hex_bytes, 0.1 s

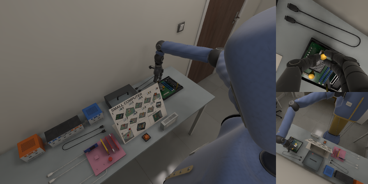R 155 986 1033, 1 100 1, 47 -1 88, 8, tips 0 -15 176, 15 16 178, -15 15 178. Base. Camera 1065, -2 74 67, 100 3 0

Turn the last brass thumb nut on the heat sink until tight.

8018027F67FF80178AFFF8007DA81980081A80D80081980D800800800
